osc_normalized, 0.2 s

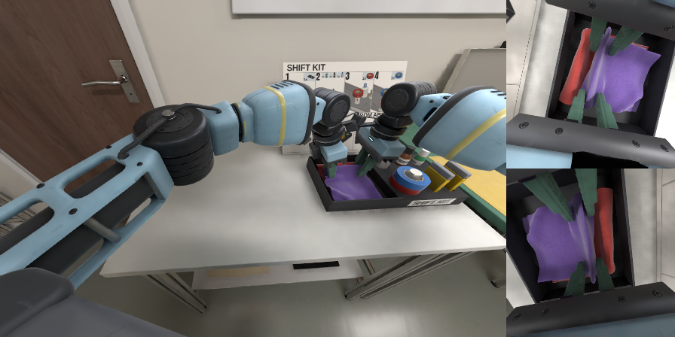R 661 -199 40, -2 7 -100, 95 30 0, 20. L 637 -113 38, 10 -32 -94, -95 -31 0, 20. Base. Head 14 43. Camera 227 20 386, 71 18 -68, 24 -97 0

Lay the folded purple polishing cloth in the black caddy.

[0.053, 0.020, 0.025, 0.000, 0.000, 0.000, 0.64, 0.053, 0.020, 0.026, 0.000, 0.000, 0.000, 0.63, 0.000, 0.000, 0.000, 0.000, 0.000]
